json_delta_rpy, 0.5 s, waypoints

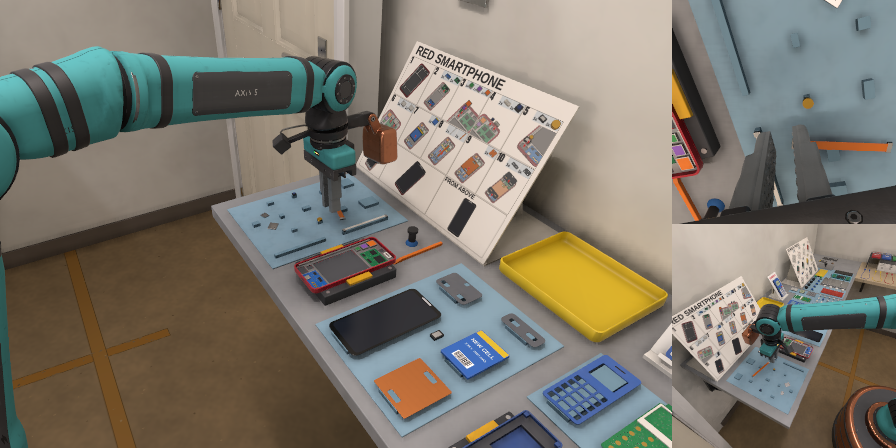R 741 65 56, -1 -7 -100, 18 98 -7, 16. Camera 195 -589 594, 53 63 -57, 76 -65 0

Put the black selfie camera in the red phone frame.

{"arm": {"position": {"x": 5.0, "y": 134.3, "z": -16.1}, "rotation": {"roll": 3.7, "pitch": -0.6, "yaw": 0.1}}}
